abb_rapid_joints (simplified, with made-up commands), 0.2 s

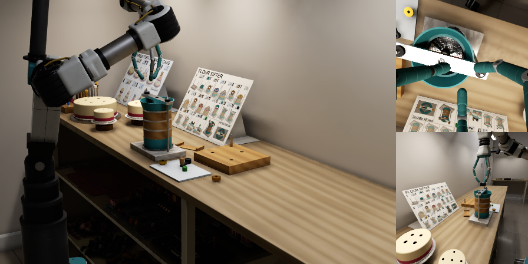R joints 124 0 -79 96 117 -97 8, 435 194 301, 1 1 -100, -4 100 1, 39, tips 0 -26 200, 22 13 200, -22 13 199. Torso joints 249. Base. Camera 4 -1943 674, 27 93 -26, 96 -28 0
MoveAbsJ [123.9,0.0,-78.7,96.3,117.1,-97.0,8.5], v10, fine, tool0;
g_MoveTo 39.0;
Set_thumb [0.0,-25.8,199.7];
Set_index [22.3,13.0,199.6];
Set_middle [-22.5,13.3,199.4];
Set_torso [249.3];
Set_base [0.0,0.0,0.0];

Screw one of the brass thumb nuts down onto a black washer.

MoveAbsJ [118.9,8.6,-76.8,106.9,115.0,-98.7,-10.8], v300, fine, tool0;
g_MoveTo 40.6;
Set_thumb [0.0,-27.0,199.6];
Set_index [22.6,13.3,199.7];
Set_middle [-22.8,13.5,199.5];
Set_base [-0.1,-0.1,0.0];
